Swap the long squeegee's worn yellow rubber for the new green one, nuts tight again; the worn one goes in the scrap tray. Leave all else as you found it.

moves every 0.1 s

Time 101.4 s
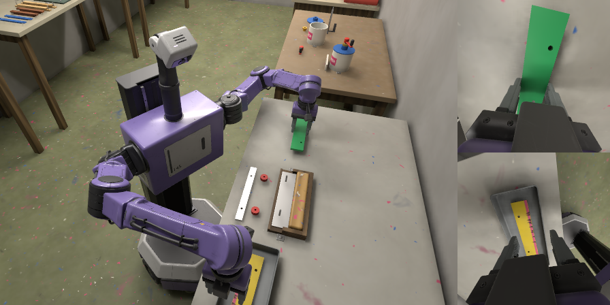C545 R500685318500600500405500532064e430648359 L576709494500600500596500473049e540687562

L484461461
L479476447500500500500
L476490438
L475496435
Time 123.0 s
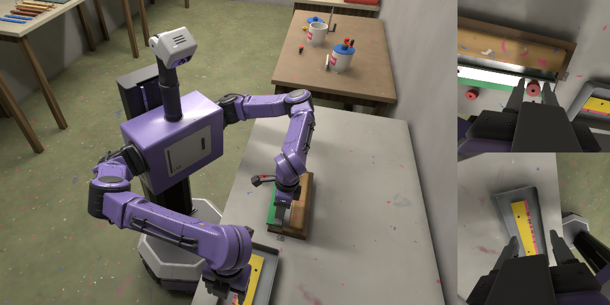C545 R500685318500600500405500532064e430648360 L543706390500600500484500401036e563660471

L500499500500426500500
L500499500500425500500
L500500500500424500500
L500500500500424500500
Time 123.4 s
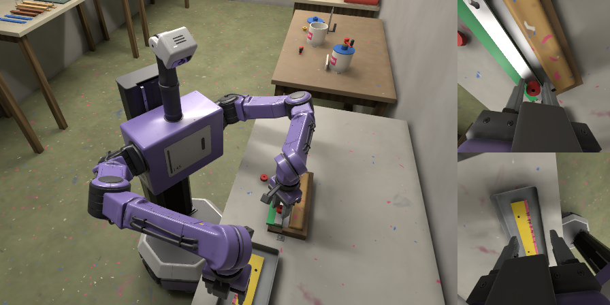C545 R500685318500600500405500532064e430649360 L543706390500600500562500422036e564661471

L500500500500424500500e503511498
L500499500500424500500
L500499500500424500500
L500499500500424500500
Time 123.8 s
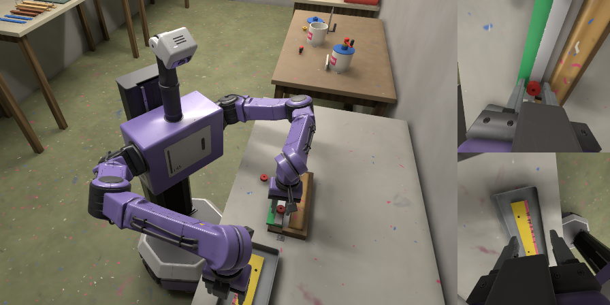C545 R500685318500600500405500532064e430649360 L543705390500600500600500494036e565664470

L500500500500425500500
L500500501500425500500
L500500500500425499500e502513495
L500500500501424500500
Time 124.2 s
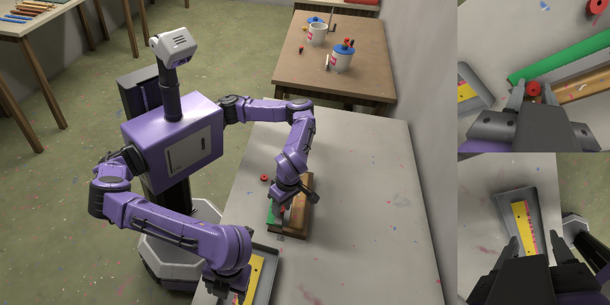C545 R500685318500600500405500532064e430649360 L543705390500600500572500570036e565667470

L500500500501424500500
L500500500500424500500
L500500500500424499500
L500500501500424499500
